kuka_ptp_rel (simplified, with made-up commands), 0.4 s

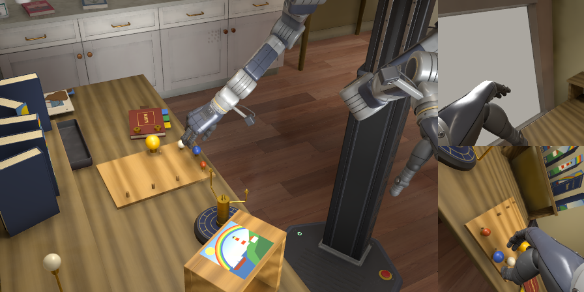R joints -41 -43 40 107 -14 -49 31, 290 -431 71, -12 -40 -91, 96 -29 0, 41, tips 15 18 124, 24 74 125, 7 75 125, -10 40 66, -21 39 60. L joints -51 50 60 108 -48 -64 23, 581 242 389, 52 -5 -85, -58 -76 -31, 96, tips 15 12 123, 21 -106 124, 4 -106 125, -13 -107 122, -28 -104 102. Torso joints 683. Base. Camera 1170 270 847, -67 -47 -58, -58 82 1

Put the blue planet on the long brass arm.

R: PTP_REL {A1 0.81, A2 2.19, A3 -1.29, A4 -4.64, A5 -2.95, A6 3.11, A7 1.50}
R: GRIP(33.2)
R: SET_thumb({thumb_x 0.0, thumb_y 3.8, thumb_z 0.0})
R: SET_index({index_x 0.0, index_y -1.6, index_z 0.1})
R: SET_middle({middle_x 0.0, middle_y -4.0, middle_z 0.0})
R: SET_little({little_x -0.2, little_y 1.1, little_z -0.1})
